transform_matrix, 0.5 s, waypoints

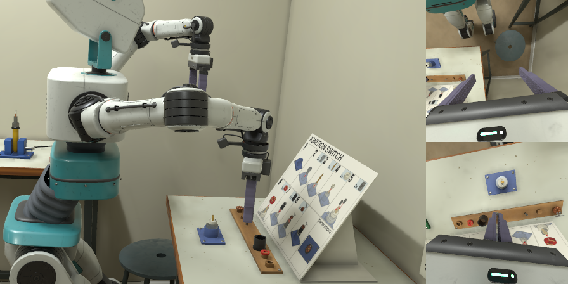R 455 -296 73, 1 0 -100, 40 92 0, 5. L 402 180 297, 0 0 -100, 0 100 0, 128. Base. Camera 14 -1449 540, 27 94 -22, 96 -25 8
right matrix: -0.915 0.402 0.010 0.455 0.402 0.916 -0.004 -0.296 -0.010 0.001 -1.000 0.073; gripper: 0.005
left matrix: -1.000 -0.001 0.001 0.402 -0.001 1.000 -0.001 0.180 -0.001 -0.001 -1.000 0.297; gripper: 0.128
base: 0.000 0.000 0.000

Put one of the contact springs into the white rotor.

right matrix: -0.994 0.109 0.005 0.386 0.109 0.994 -0.001 -0.261 -0.005 -0.001 -1.000 0.082; gripper: 0.000
